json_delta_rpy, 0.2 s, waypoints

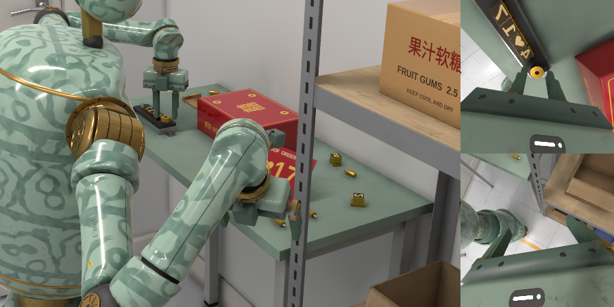R 324 -387 980, 32 43 -84, 80 -60 0, 110. L 367 466 852, -2 -1 -100, 87 -49 -1, 37. Base. Camera -57 -1398 1581, 28 87 -40, 95 -30 2

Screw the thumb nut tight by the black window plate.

{"left": {"position": {"x": -0.4, "y": 0.4, "z": 0.0}, "rotation": {"roll": 0.5, "pitch": 0.2, "yaw": 28.6}}, "base": {"forward": 0.0, "left": -0.1, "turn_left": 0.0}}
